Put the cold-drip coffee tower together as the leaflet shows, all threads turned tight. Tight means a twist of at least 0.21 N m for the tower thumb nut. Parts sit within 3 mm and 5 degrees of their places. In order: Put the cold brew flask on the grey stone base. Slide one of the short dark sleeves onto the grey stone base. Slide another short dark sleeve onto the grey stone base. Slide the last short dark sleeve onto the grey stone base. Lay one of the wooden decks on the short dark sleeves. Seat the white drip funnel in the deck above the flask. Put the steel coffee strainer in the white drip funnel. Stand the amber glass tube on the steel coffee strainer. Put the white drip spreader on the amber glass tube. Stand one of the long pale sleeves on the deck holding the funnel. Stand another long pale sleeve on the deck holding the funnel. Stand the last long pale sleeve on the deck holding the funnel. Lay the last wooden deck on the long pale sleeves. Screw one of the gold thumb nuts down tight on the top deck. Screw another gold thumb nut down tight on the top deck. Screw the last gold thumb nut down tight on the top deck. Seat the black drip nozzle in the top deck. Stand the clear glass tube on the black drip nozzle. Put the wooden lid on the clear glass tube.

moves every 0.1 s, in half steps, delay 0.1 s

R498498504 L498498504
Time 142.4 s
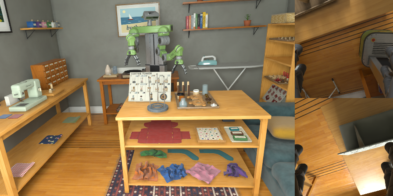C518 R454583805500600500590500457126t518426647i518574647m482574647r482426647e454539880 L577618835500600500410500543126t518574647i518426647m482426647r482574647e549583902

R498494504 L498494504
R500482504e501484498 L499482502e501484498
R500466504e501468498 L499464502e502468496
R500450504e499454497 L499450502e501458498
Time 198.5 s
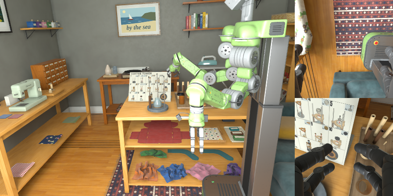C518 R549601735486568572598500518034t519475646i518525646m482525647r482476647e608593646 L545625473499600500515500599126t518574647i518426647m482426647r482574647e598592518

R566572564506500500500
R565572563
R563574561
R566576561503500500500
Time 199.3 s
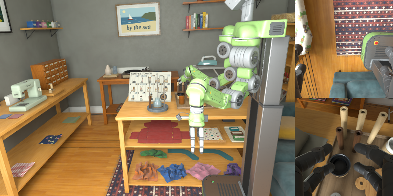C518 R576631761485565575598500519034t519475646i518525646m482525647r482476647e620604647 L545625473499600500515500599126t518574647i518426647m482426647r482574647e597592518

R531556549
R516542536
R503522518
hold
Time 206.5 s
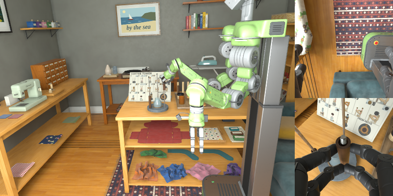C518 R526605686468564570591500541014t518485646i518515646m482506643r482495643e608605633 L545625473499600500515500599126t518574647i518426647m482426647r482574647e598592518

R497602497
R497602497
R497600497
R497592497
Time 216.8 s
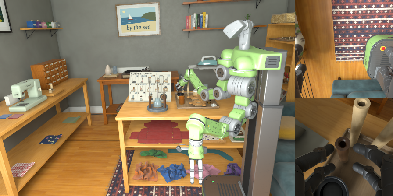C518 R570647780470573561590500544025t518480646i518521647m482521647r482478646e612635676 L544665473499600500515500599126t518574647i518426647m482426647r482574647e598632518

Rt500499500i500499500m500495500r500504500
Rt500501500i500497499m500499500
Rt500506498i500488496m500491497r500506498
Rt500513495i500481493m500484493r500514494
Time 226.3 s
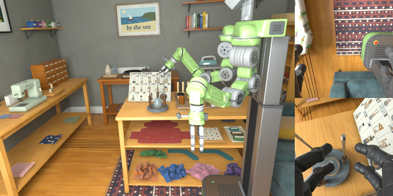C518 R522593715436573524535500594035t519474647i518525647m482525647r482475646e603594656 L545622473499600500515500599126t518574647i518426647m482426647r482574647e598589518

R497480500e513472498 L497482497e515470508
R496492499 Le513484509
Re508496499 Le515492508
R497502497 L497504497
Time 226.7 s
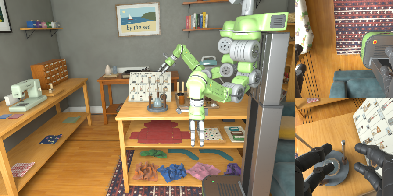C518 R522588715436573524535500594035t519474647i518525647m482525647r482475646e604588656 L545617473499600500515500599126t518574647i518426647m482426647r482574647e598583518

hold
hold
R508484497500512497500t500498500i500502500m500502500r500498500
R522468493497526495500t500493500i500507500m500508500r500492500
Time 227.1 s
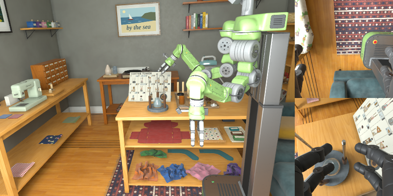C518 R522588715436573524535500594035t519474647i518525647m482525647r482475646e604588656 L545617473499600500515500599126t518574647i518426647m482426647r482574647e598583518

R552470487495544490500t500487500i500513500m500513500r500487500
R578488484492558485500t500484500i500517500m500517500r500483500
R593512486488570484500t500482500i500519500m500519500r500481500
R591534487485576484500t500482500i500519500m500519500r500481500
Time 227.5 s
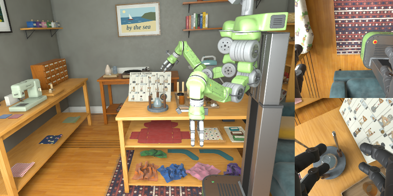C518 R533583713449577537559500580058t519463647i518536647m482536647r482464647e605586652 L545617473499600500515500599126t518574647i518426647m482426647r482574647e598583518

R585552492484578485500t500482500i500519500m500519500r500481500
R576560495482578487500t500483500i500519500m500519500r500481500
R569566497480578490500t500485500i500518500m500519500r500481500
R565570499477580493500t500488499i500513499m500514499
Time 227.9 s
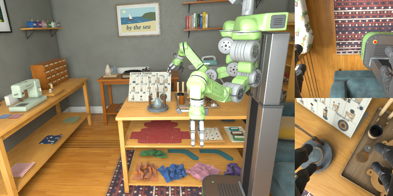C518 R552591712479585547592501539104t519440647i518560647m482559647r482441647e610587645 L545617473499600500515500599126t518574647i518426647m482426647r482574647e598583518

R561570501477580496500t500492499
R560572502479580497500r500498500
R558574501480578501500e519494506
R557574502479578506500e523492504
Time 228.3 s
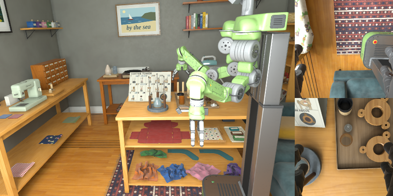C518 R566605712505593537599501484126t519427646i518572647m482573647r482427647e611587646 L545617473499600500515500599126t518574647i518426647m482426647r482574647e598583518

R557574502482578508500e527494503 Le513496509
R558578501482578511500e527506503
R560578502485576514500e533514499
R561580501487576515500e534524495
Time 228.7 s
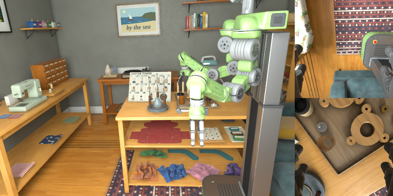C518 R579620712515597518575500434126t519427646i518572646m482573647r482427647e615586647 L545617473499600500515500599126t518574647i518426647m482426647r482574647e598583518

R565584499488578516500
R565584499493576517500
R561582498497568516500
R552578495498558514500
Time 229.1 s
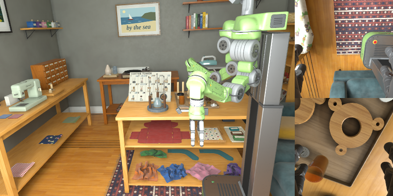C518 R592637712509600502530500404126t519427646i518572646m482573647r482427647e621594645 L545617473499600500515500599126t518574647i518426647m482426647r482574647e598583518

R534568495498546511500
R517556496501532508500
R504534498502518504500
hold
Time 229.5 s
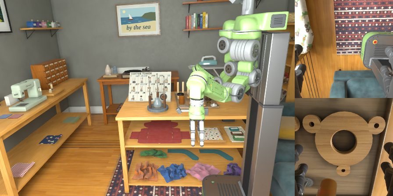C518 R600651711500600499496499400126t519427646i518572646m482573646r482427647e626603641 L545617473499600500515500599126t518574647i518426647m482426647r482574647e598583518

hold
hold
R499522499501498499500
R500540497
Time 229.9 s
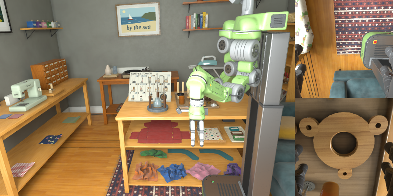C518 R600653711500600500493500400126t519427646i518572646m482573646r482427647e626604640 L545617473499600500515500599126t518574647i518426647m482426647r482574647e598583518

R500548497
R499540499
R497526497
hold
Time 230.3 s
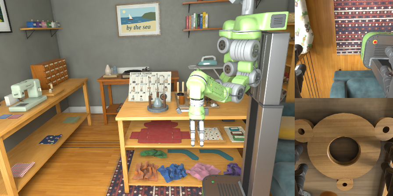C518 R601661711500600500493500400126t519427646i518572646m482573646r482427647e626606639 L545617473499600500515500599126t518574647i518426647m482426647r482574647e598583518

hold
hold
Rt500505500i500497500m500497500r500502500
Rt500510500i500491500m500491500r500508500
Rt500513500i500488500m500488500r500511500
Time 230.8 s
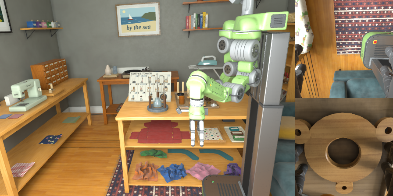C518 R600662711500600500493500400126t519428646i518572646m482572647r482427647e626606639 L545617473499600500515500599126t518574647i518426647m482426647r482574647e598583518

Rt500510500i500488500m500488500r500511500
Rt500500501i500498501m500500501r500499500
Rt500508504i500480504m500486503r500513503
Rt500522504i500463502m500467502r500532502
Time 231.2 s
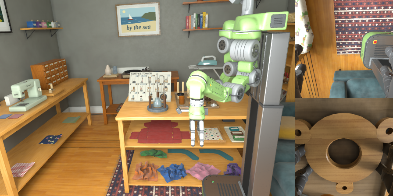C518 R600662711500600500493500400114t519435646i518565646m482561647r482439647e626606639 L545617473499600500515500599126t518574647i518426647m482426647r482574647e598583518

Rt500532502i500450498m500454497r500546498
R497500500t499533501m500459497r500543498
R497488500
R496470499r500541498
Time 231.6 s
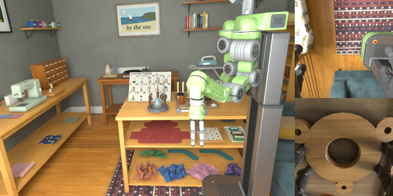C518 R600662711500600500494500400111t519436648i518562647m482557649r482442649e626606639 L545617473499600500515500599126t518574647i518426647m482426647r482574647e598583518

R483442495m500459497
R464418495
R445408499499498499500 L496506496
R428408503
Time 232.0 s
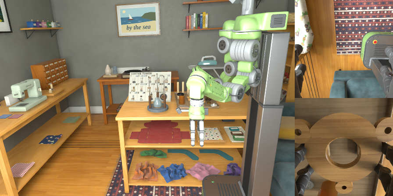C518 R598650711500600501493501400111t519436647i518562647m482557649r482442649e625603640 L545617473499600500515500599126t518574647i518426647m482426647r482574647e598583518

R418410508499494499500
R416412511500490500500
R413414511500484500500
R413416511500482500500
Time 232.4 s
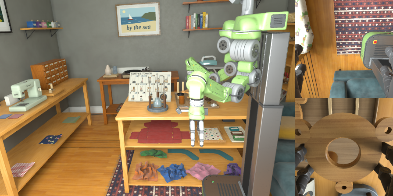C518 R583632712501600500497500400111t519436647i518562647m482557649r482442649e618594649 L544617473499600500515500599126t518574647i518426647m482426647r482574647e598583518

R413420508499480501500
R411420507499480501500
R408422504500480500500
R405422501500480500500
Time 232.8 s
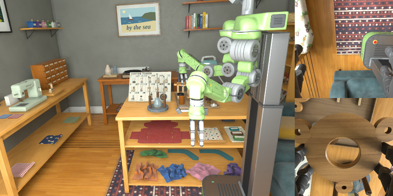C518 R565615714501600500511500401111t519436647i518562647m482557649r482442649e607580658 L544617473499600500515500599126t518574647i518426647m482426647r482574647e598583518

R405424499501478501500
R405426496501478501500
R403430492501480501500
R401432488500480503500
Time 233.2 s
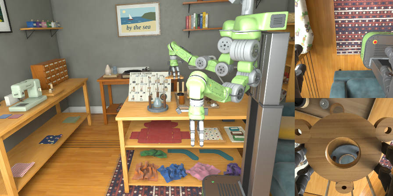C518 R546598714501600500526500403111t519436647i518562647m482557649r482442649e595564664 L544617473499600500515500599126t518574647i518426647m482426647r482574647e598583518

R400436481500482503500
R398442474501484501500e445428508 Le513498509
R396452464501488501500
R398464455501492501500
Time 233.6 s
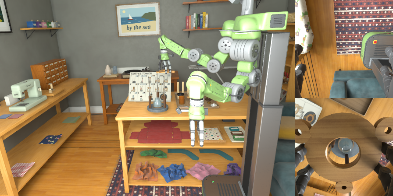C518 R526585710501600500538499408111t519436647i518562647m482557649r482442649e581549667 L544617473499600500515500599126t518574647i518426647m482426647r482574647e598584518

R413494450
R433520454
R461542471
R484544491e510534498
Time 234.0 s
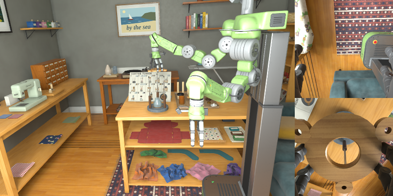C518 R509581701502600500542499409111t519436647i518562647m482557649r482442649e569545664 L544618473499600500515500599126t518574647i518426647m482426647r482574647e598584518

R496532499e516520500
R496514502e516506503
Re513500503
hold
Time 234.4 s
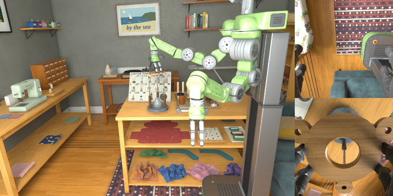C518 R508587700501600500542500409111t519436647i518562647m482557649r482442649e569549663 L545617473499600500515501599126t518574647i518426647m482426647r482574647e598584518

hold
R493508496
R493514496
R494522498
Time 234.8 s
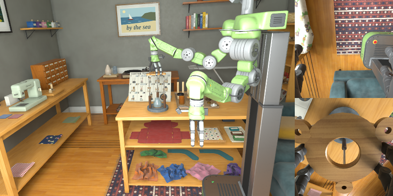C518 R508587699501600500542500409111t519436647i518562647m482557649r482442649e569550663 L544617473499600500515500599126t518574647i518426647m482426647r482574647e598584518

R496530499 L497504497
R496546499t499531501i501451497m501459497r501541498e516526500
R494566498e518536500
R494584500e522548496
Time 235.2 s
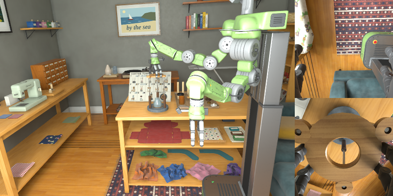C518 R508593699501600500542500409111t519436647i518562647m482557649r482442649e569554663 L545617473499600500515500599126t518574647i518426647m482426647r482574647e598584518

R496600499
R496606499
R496606499
R494598500
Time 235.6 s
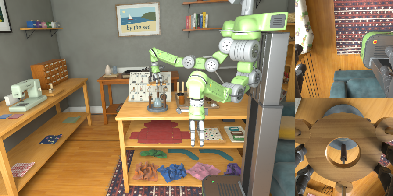C518 R508612699501600500542500409111t519436647i518562647m482557649r482442649e571565662 L544617473499600500515500599126t518574647i518426647m482426647r482574647e598584518

R496588499
R496570499
R496552499
R494530500
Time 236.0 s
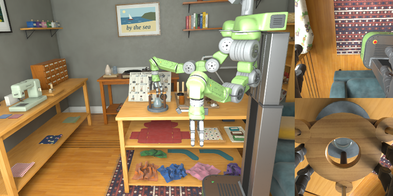C518 R508629699501600500542499409111t519436647i518562647m482557649r482442649e572574662 L544617473499600500515500599126t518574647i518426647m482426647r482574647e598584518

hold
Ri501450497m501459497r501540498
Ri501450497m501459497r501540498
Rt499523503i501462501m501469500r501531501
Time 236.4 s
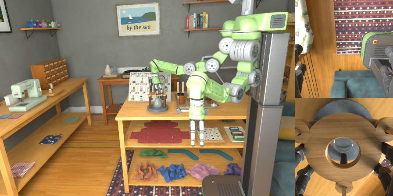C518 R508632699500600500542500409111t519436647i518562647m482557649r482442649e572576662 L545617473499600500515500599126t518574647i518426647m482426647r482574647e598584518

Rt500508501i500487502m500489501r500510501
Rt500499500i500501500m500501500r500499500
Rt500499500i500501500m500501500r500499500
Rt500499500i500502500m500502500r500499500
Rt500499500i500502500r500499500
R496502499t500494500i500505501m500506501r500494501
R496488499t499493499i500507500m500511499r500489499
R496472499t499496500i500504500
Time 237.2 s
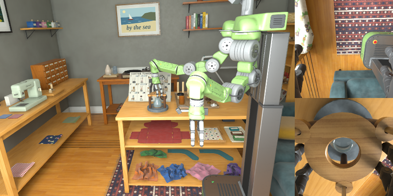C518 R508632699501600500542500409124t520430647i518569647m482563649r482436649e572576661 L544617473499600500515500599126t518574647i518426647m482426647r482574647e598584518

R494456500t499500500r500496498
R494448500m500503499
R494448500r500499499
R496456499m500501499
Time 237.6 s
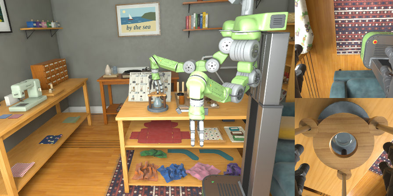C518 R508622699500600500542500409126t519428647i518571647m482571647r482430647e572572662 L545617473499600500515500599126t518574647i518426647m482426647r482574647e598584518

R496476499
hold
hold
hold
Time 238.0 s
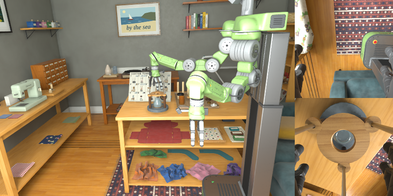C518 R508618699501600500542500409126t519428647i518571647m482571647r482429647e571569662 L544617473499600500515500599126t518574647i518426647m482426647r482574647e598584518

hold
hold
R494504500
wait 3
R489484506t500506500i500496500m500495500r500505500
R484460518t500512500i500490500m500489500r500511500
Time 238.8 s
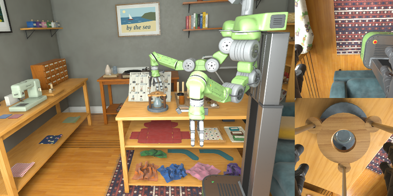C518 R507618699501600500542500409126t519428647i518571647m482571647r482429647e571569662 L544617473499600500515500599126t518574647i518426647m482426647r482574647e598584518

R481442545t500512500i500489500m500488500r500511500
R489440570t500509500i500490500m500489500r500511500
R512442589t500505500i500490500m500489500r500511500
R541452590500502500500t500504500i500490500m500489500r500511500
